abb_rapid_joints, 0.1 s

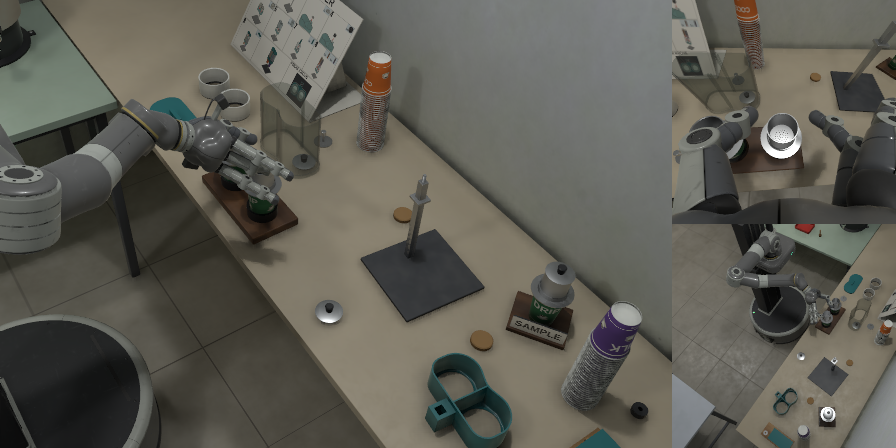R joints 91 76 72 141 34 -59 18, 592 -157 208, 84 -10 -53, -11 -99 1, 70, tips 0 -48 176, 30 123 159, 0 45 178, -30 122 159. Torso joints 789. Base. Camera 2 -1152 1217, 44 53 -73, 81 -58 6
MoveAbsJ [90.9,76.4,72.0,141.3,34.3,-58.9,18.5], vmax, fine, tool0;
g_MoveTo 69.6;
Set_thumb [0.0,-47.6,175.7];
Set_index [30.3,122.5,159.0];
Set_middle [0.0,45.3,177.9];
Set_ring [-30.3,122.2,159.3];
Set_torso [789.0];
Set_base [0.0,0.0,0.0];

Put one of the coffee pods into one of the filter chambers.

MoveAbsJ [91.0,75.6,72.6,141.5,35.1,-58.7,18.5], vmax, fine, tool0;
g_MoveTo 69.9;
Set_thumb [0.0,-48.1,175.8];
Set_index [30.3,125.6,155.9];
Set_middle [0.0,45.2,178.0];
Set_ring [-30.3,125.9,155.6];
